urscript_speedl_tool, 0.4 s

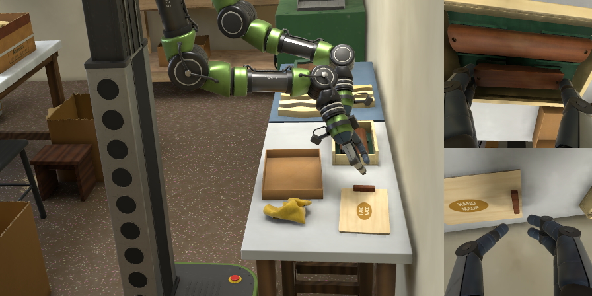R 306 744 1459, 46 88 -7, 19 -2 98, 29, tips 0 -24 145, 12 23 146, -12 22 146. L 310 791 1732, 2 100 -2, -15 -2 -99, 126, tips 0 77 144, 12 -71 146, -12 -72 147. Base. Camera 826, -3 42 91, 100 7 0

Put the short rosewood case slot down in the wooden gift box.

speedl(in_tool([0.000, 0.000, -0.001, 0.00, 0.00, 0.00]), a=5) # right
rq_move(210) # right
set_thumb([0.000, 0.008, -0.002]) # right
set_index([0.000, -0.004, -0.001]) # right
set_middle([0.000, -0.005, -0.001]) # right
speedl(in_tool([0.000, 0.001, -0.023, -0.04, 0.15, 0.00]), a=5) # left
rq_move(42) # left
set_thumb([0.000, 0.000, 0.000]) # left
set_index([0.000, 0.003, -0.001]) # left
set_middle([0.000, 0.003, 0.000]) # left
set_base([0.000, 0.000, 0.000])
